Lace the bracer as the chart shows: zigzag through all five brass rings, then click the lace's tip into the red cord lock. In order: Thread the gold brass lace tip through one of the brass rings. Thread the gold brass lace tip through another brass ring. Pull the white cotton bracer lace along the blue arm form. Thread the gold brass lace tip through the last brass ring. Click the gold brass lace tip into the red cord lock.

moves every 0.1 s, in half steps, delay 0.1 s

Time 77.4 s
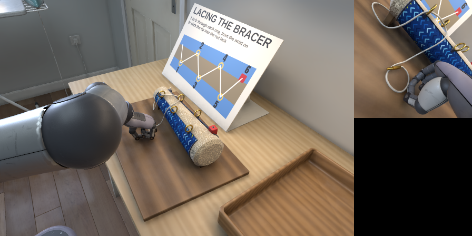C540 R478626376500600500596500529000t515534590i516543591m506537556r492535550e473550302

hold
hold
hold
hold
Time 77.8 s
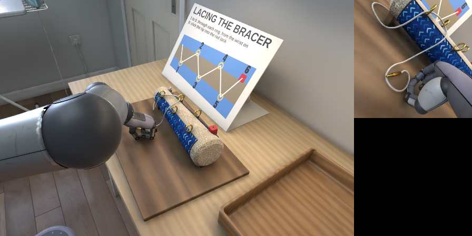C540 R478626376500600500596500529000t515534590i516543591m506537556r492535550e473550302

hold
Rr500501499
hold
hold
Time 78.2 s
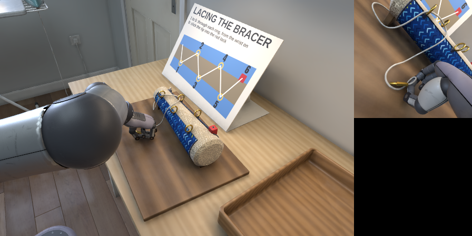C540 R478626376500600500596500529000t515534590i516543591m506537556r492535550e473550302

hold
hold
hold
hold
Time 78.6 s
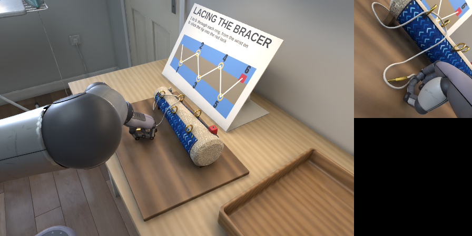C540 R478626376500600500596500529000t515534590i516543591m506537556r492536549e473550302

hold
hold
Rt500502499
Ri500498500r500499501
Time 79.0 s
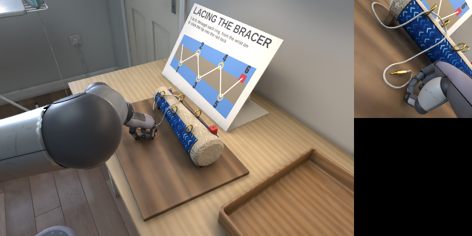C540 R478626376500600500596500529000t515534590i516543591m506537556r492536549e473550302

Rt500503499i500498499
hold
hold
hold
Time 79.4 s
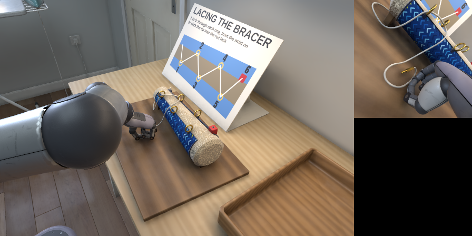C540 R478626376500600500596500529000t514535590i516543591m506537556r492535550e473550302

Rr500501499
hold
hold
hold
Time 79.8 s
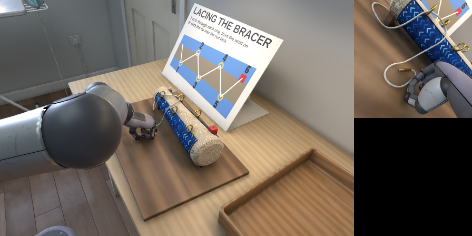C540 R478626376500600500596500529000t514535590i516543591m506537556r492536549e473550302

hold
hold
hold
hold
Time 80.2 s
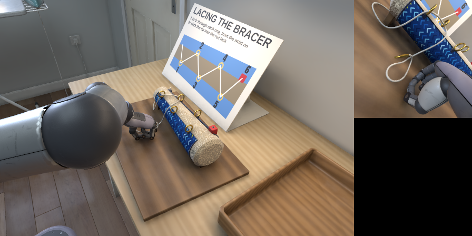C540 R478626376500600500596500529000t514535590i516543591m506537556r492536549e473550302

hold
hold
hold
hold
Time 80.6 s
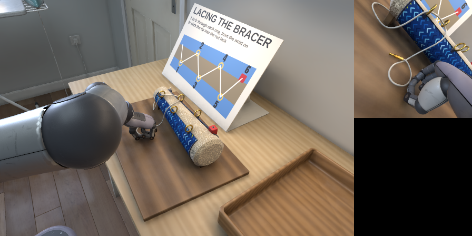C540 R478626376500600500596500529000t514535590i516543591m506537556r492536549e473550302

hold
hold
hold
hold
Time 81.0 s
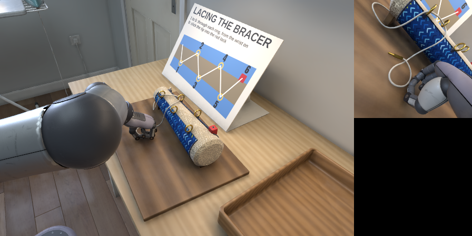C540 R478626376500600500596500529000t514535590i516543591m506537556r492536549e473550302

hold
hold
hold
hold
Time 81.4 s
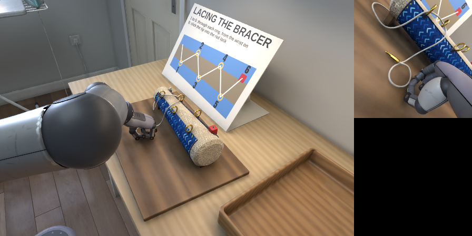C540 R478626376500600500596500529000t514535590i516543591m506537556r492536549e473550302

hold
hold
hold
hold
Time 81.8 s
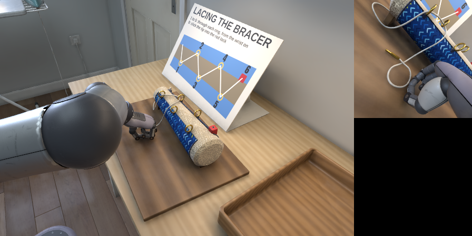C540 R478626376500600500596500529000t514535590i516543591m506537556r492536549e473550302

hold
hold
hold
hold
